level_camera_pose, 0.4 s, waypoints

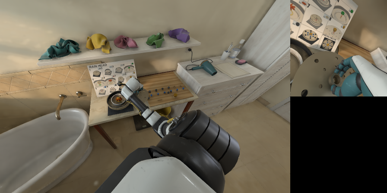R -73 592 564, 0 100 0, 15 0 99, 28, tips 16 25 124, 25 69 126, 6 68 125, -10 43 56, -22 42 51. Base. Head -47 48. Camera 1558, 0 75 67, 100 0 0
R482648391500600500515500599028t500500500i500500500m500500500r500500500l500500500 B500500500 E500500

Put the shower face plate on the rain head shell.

R451646388500600500544500590013t505531488i497480493m500488496
